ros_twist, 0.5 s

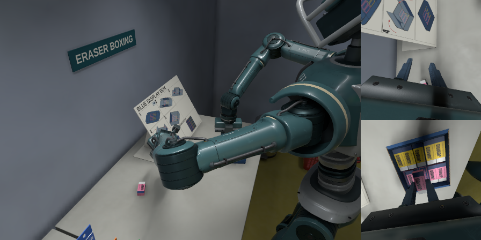R 395 7 78, -1 1 -100, -77 -64 0, 25. L 516 296 116, 58 -29 -76, -81 -11 -57, 44. Base. Camera -110 785 728, 62 -61 -50, -71 -70 -3

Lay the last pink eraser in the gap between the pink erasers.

right_twist: {linear: {x: -0.001, y: 0.000, z: -0.012}, angular: {x: 0.00, y: 0.00, z: 0.00}}
right_gripper: {position: 0.021}
left_twist: {linear: {x: -0.098, y: 0.150, z: -0.040}, angular: {x: 0.07, y: 1.17, z: 1.25}}
left_gripper: {position: 0.044}
cmd_vel: {linear: {x: 0.000, y: 0.000}, angular: {z: 0.000}}
